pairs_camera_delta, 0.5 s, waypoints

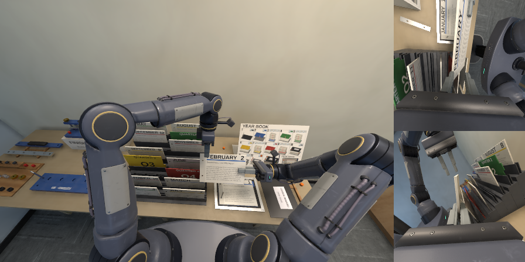R 201 180 609, -100 -3 8, 8 -22 97, 5. L 43 93 578, -1 87 50, -6 49 -87, 26. Base. Camera 1594, 0 -71 -70

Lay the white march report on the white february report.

R: position x=+102 y=+41 z=+18 rotation rx=-34.0 ry=+5.0 rz=-0.4 grip=-5 | L: position x=-102 y=+117 z=+55 rotation rx=+14.7 ry=+0.5 rz=-0.5
